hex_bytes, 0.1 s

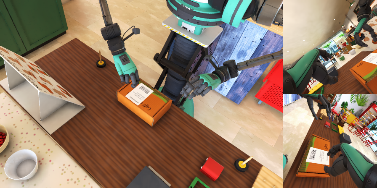R 1 716 612, 9 100 -1, 53 -5 -85, 37, tips 15 21 125, 23 73 126, 6 72 125, -10 40 66, -22 39 60. L 231 681 516, -63 64 -44, 53 77 36, 68, tips 15 -5 124, 24 -88 125, 6 -88 125, -10 -40 66, -22 -39 60. Base. Camera 1750, 5 80 60, 100 -6 0

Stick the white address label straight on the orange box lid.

7E27217B87D084B98283D7FF7BA8028008478008008418028008008008008008008008008008008008004AB800800800800800800800800800800800800800800800800800800
